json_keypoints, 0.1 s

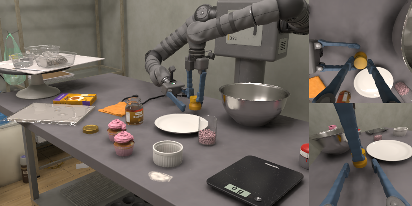R 483 -37 34, 30 90 -31, 95 -32 0, 74. L 492 -12 79, 1 0 -100, 32 95 0, 42. Camera 1610 691 463, -74 -61 -30, -63 77 0
{"right": {"points": [446.6, -145.4, 71.4, 438.4, -22.3, 34.1, 527.4, -52.3, 33.8]}, "left": {"points": [491.1, -12.6, 198.8, 501.7, 17.0, 78.9, 481.7, -41.6, 78.7]}}

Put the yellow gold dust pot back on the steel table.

{"right": {"points": [466.4, -176.8, 124.8, 467.2, -53.8, 83.4, 557.5, -94.1, 83.3]}, "left": {"points": [536.4, 43.5, 230.8, 541.7, 66.2, 110.9, 532.4, 21.5, 110.7]}}
